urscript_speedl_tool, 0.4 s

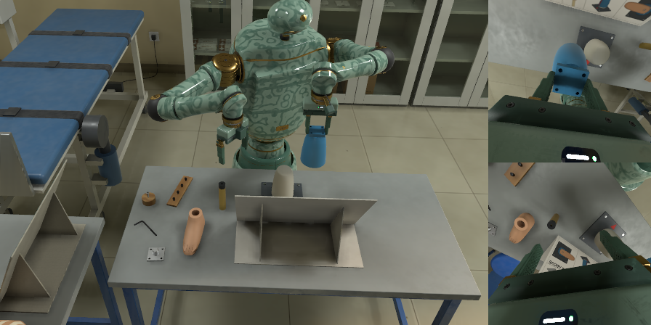R -25 912 1197, 2 100 0, 64 -1 77, 110. L 262 852 1249, 1 100 0, -100 1 6, 54. Base. Camera 1868, 1 62 78, 100 -1 0

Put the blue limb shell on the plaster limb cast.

speedl(in_tool([0.000, 0.000, 0.000, 0.00, 0.00, 0.00]), a=5) # right
rq_move(0) # right
speedl(in_tool([0.000, 0.001, 0.000, 0.00, 0.00, 0.00]), a=5) # left
rq_move(151) # left
set_base([-0.031, -0.196, 0.053])
